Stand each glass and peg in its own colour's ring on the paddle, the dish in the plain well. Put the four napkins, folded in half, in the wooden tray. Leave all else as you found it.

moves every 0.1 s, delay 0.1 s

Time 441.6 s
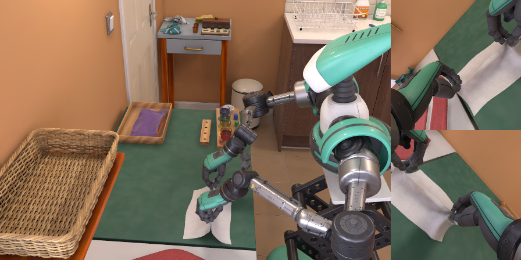C531 R521732539501600500401501489000t517545624i523559624m506552626r490543556l478542551e565696625 L515732495501600500596499471000t516457623i524446625m506447624r490457556l478458551e595678423

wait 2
R500497500 L500497501
R500494501 L500494501
R499491501500499501500e498493502 L500490501500500501500
R499489501 L500488501
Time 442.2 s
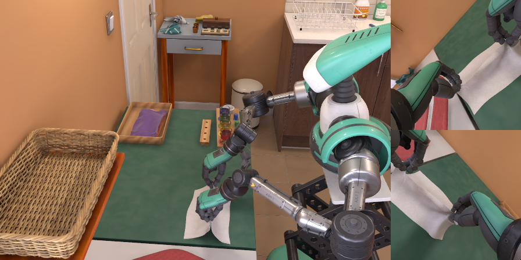C531 R520731539501600500401501489000t517545624i523559624m506552626r490543556l478542551e565696625 L515730495501600500596500471000t516457623i524446625m506447624r490457556l478458551e594677423

R499486501500500501500 L500486502500500501500
R499485501500500501500 L499485502500500501500
R498482502500500502500 L499483502500500502500
R497480503501500502500 L498480503
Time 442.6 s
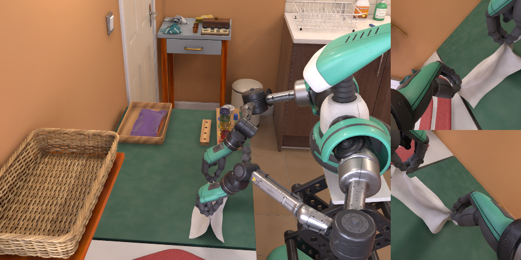C531 R520725540499600500401499489000t517545624i523559624m506552626r490543556l478542551e564693625 L515724496499600500596501471000t516457623i524446625m506447624r490457556l478458551e594677423

R495478504501500502500 L496478505500500501500
R493477506500500502500 L493478507500500502500
R489477510500500502500 L489478511501500502500
R486479513500500502500 L486480514500500502500
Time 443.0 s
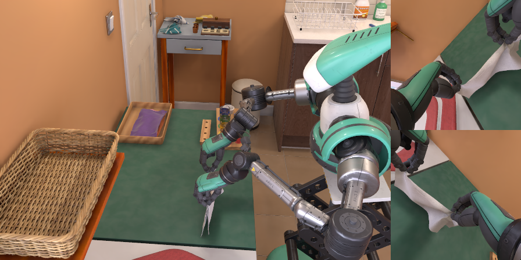C531 R517716542496600500401496489000t517545624i523559624m506552626r490543556l478542551e563689626 L513715498496600500596504471000t516457623i524446625m506447624r490457556l478458551e592677424

R483481515500500502500e500488509 L483482516500500503500
R482483517500500503500 L482484517500500503500
R481486519 L481486518500500503500
R481488519500500503500 L481488520
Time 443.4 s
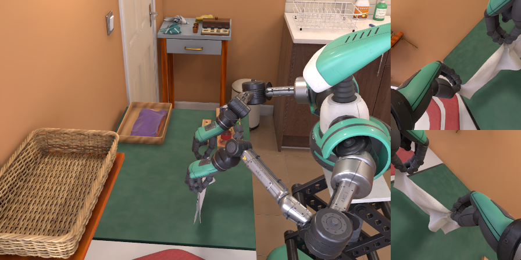C531 R510709548493600501401493489000t517545624i523559624m506552626r490543556l478542551e563685629 L505708505493600501595507471000t516457623i524446625m506447624r490457556l478458551e583681429

R480489520500500503500 L481490521501500503500
R481490521500500503500 L481491522
R482492523501500503500 L482492523500500503500e478502519
R483493524 L484493524500500503500
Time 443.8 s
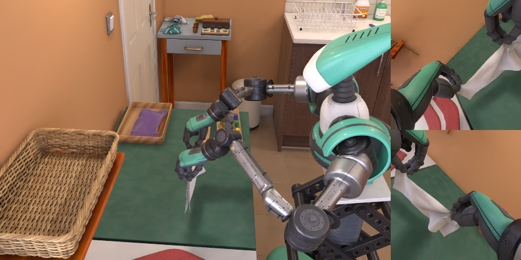C531 R501704557489599501401489489000t517545624i523559624m506552626r490543556l478542551e565683634 L497704514490599501595510471000t516457623i524446625m506447624r490457556l478458551e572684437

R484494525500500503500 L485495525500500503500
R485496526500500503500 L485497526500500503500
R486498527500500503500 L486498526500500503500
R486498527500500502500e509497515 L487498526501500503500
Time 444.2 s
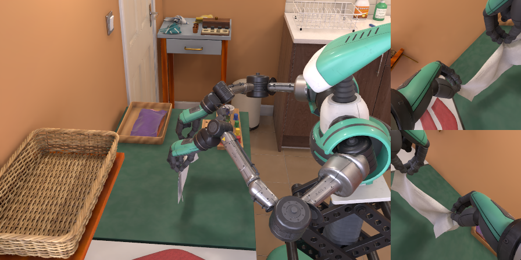C531 R494702567485599502402486489000t517545624i523559624m506552626r490543556l478542551e568682640 L490702524486599501595514471000t516457623i524446625m506447624r490457556l478458551e563685446

R486499527500500502500e509496514 L487498527501500503500
R486499527500500503500 L487499527500500503500
R487499527500500503500 L487499527500500503500
R487499527500500503500 L487499527501500503500
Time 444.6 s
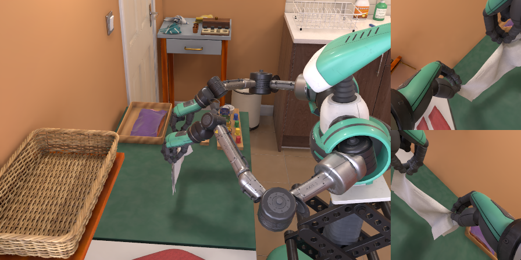C531 R488702579482598501402482489000t517545624i523559624m506552626r490543556l478542551e571682645 L484702535482598501594517471000t516457623i524446625m506447624r490457556l478458551e557686456

R487498527500500503500 L486499527501500503500
R486498527501500503500 L486499526500500503500
R486499526 L487499527500500503500
R487499527500500502500 L487499527500500503500
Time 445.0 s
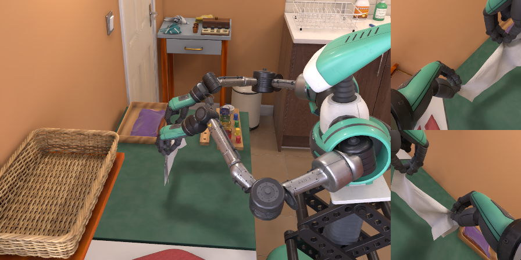C531 R482702590478598502403479488000t517545624i523559624m506552626r490543556l478542551e575682650 L478702546479598502593521471000t516457623i524446625m506447624r490457556l478458551e552686466

R487499527500500503500 L487499527501500503500
R487499527500501503500 L488498526501500503500e493494523
R488499525500500503500 L488498524
R489498522500500503500 L489499522500500503500
